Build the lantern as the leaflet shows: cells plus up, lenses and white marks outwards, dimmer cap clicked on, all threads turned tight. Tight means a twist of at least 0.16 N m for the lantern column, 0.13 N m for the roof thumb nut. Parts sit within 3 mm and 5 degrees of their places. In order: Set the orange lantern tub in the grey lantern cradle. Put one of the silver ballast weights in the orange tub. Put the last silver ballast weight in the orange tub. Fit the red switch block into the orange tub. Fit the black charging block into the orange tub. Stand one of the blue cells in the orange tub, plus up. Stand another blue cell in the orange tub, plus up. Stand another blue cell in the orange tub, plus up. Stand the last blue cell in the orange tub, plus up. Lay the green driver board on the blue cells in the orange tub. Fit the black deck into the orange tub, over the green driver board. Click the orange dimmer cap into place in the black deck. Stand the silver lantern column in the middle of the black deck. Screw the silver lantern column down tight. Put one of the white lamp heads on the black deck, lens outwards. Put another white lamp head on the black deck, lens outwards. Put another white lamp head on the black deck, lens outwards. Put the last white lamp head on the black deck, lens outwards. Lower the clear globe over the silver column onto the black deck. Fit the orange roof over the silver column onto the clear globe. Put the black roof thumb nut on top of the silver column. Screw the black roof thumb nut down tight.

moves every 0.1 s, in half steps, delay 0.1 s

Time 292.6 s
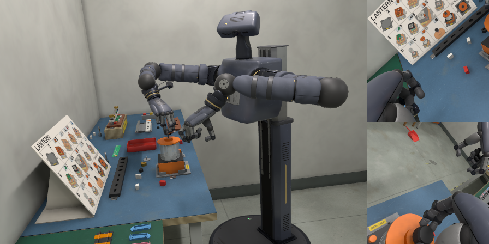C515 R477593571500600500556500417022t516528624i524566625m506566625r490543556l478542551e458541668 L506589513500600500600500499030t516484607i516422607m506456574r490459566l479461560e606549487

R500504500
R500504500
R500506500
R500506500
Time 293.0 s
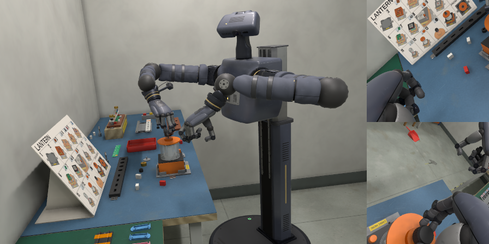C515 R477593571500600500556500417022t516528624i524566625m506566625r490543556l478542551e458541668 L506589513500600500600500499030t516484607i516422607m506456574r490459566l479461560e606549487

R500508500
R500510500
hold
hold
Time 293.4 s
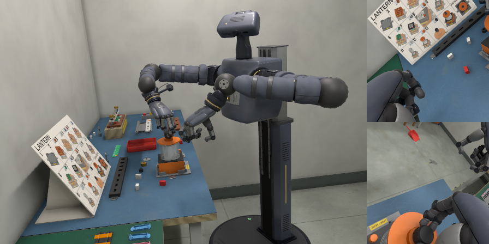C515 R477595571500600500556500417022t516528624i524566625m506566624r490543556l478542551e458542668 L506589513500600500600500499030t516484607i516422607m506456574r490459566l479461560e606549487

R500502500500516500500t502515496i498493498
R502502501500532500500t502516495i498492498m499493498e505470517
R500502503499550502500e512442517
R500502500499562502500
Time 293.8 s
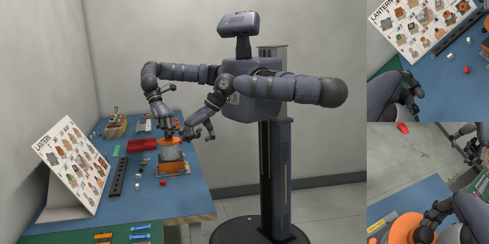C515 R477595571500600500537500407022t516529624i523566625m506566625r490543556l478542551e459535671 L506589513500600500600500499030t516484607i516422607m506456574r490459566l479461560e606549487

R500502500500568500500e524418502
R500502500500566500500
R500502500500564500500e523442485
R500504500500562500500e505486484
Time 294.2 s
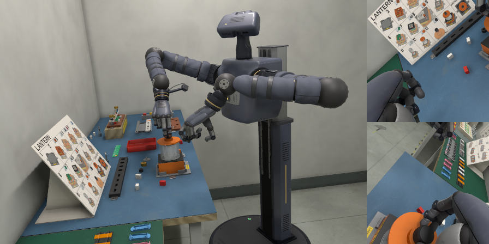C515 R477595571500600500489500401022t516529624i523566625m506566625r490543556l478542551e464520670 L506589513500600500600500499030t516484607i516422607m506456574r490459566l479461560e606549487

R500504500500568500500e490524481
R500504500500582500500e485542465
R500502500500596500500
R500502497500606500500
